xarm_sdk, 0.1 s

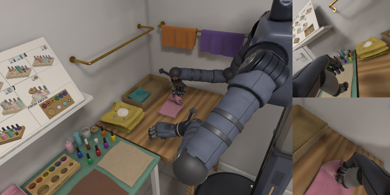R 508 -218 80, 14 15 -98, -11 -98 -17, 0, tips 18 37 125, 21 51 126, 4 46 125, -12 47 122, -28 49 109. L 426 207 138, 45 -7 -89, -88 -23 -42, 32, tips 15 -24 124, 21 -70 126, 4 -70 125, -13 -71 122, -28 -73 109. Base. Camera 95 819 858, 43 -70 -58, -88 -47 -8
right.set_servo_cartesian([507.6, -217.6, 80.3, -170.1, -7.1, -7.7])
right.set_gripper_position(0)
right.move_thumb(17.9, 36.8, 124.7)
right.move_index(21.2, 50.9, 125.8)
right.move_middle(4.2, 46.5, 125.4)
right.move_ring(-12.3, 47.4, 122.0)
right.move_little(-27.8, 48.6, 109.3)
left.set_servo_cartesian([425.8, 206.7, 138.0, -154.6, -9.4, -79.7])
left.set_gripper_position(281)
left.move_thumb(15.1, -23.6, 124.2)
left.move_index(21.3, -70.4, 125.7)
left.move_middle(4.0, -70.2, 125.4)
left.move_ring(-12.7, -70.8, 121.6)
left.move_little(-27.5, -73.0, 109.2)
base.move(0.0, 0.0, 0.0)

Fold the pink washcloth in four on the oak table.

right.set_servo_cartesian([508.6, -199.7, 80.1, -171.2, -6.8, -8.1])
right.move_thumb(17.1, 58.8, 116.2)
right.move_index(19.5, 35.4, 119.7)
right.move_middle(4.4, 40.6, 122.0)
right.move_ring(-12.3, 48.1, 121.9)
right.move_little(-27.6, 49.3, 109.3)
left.set_servo_cartesian([426.1, 206.9, 137.8, -154.6, -9.4, -79.7])
left.move_thumb(15.2, -22.8, 124.9)
left.move_index(21.3, -70.7, 125.8)
left.move_middle(4.1, -70.6, 125.8)
left.move_ring(-12.6, -70.4, 121.4)
left.move_little(-27.9, -72.9, 108.7)
